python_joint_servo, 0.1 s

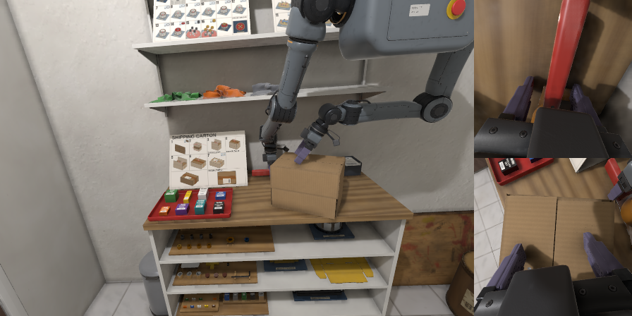R joints 10 5 -78 98 -8 -62 21, 206 214 211, 19 51 -84, 93 -36 0, 93. L joints 19 9 -9 46 -26 -61 110, 477 263 21, -1 -2 -100, 99 -14 -1, 59. Torso joints 743. Base. Camera -661 553 545, 94 -8 -34, -11 -99 -7
right.servo_j([0.166, 0.094, -1.368, 1.708, -0.144, -1.081, 0.359])
right.gripper.move(0.093)
left.servo_j([0.326, 0.152, -0.149, 0.805, -0.452, -1.073, 1.928])
left.gripper.move(0.059)
torso.move(0.743)
base.move(0.000, 0.000, 0.000)

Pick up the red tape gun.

right.servo_j([0.166, 0.099, -1.374, 1.697, -0.137, -1.071, 0.361])
right.gripper.move(0.094)
left.servo_j([0.328, 0.153, -0.155, 0.790, -0.442, -1.057, 1.922])
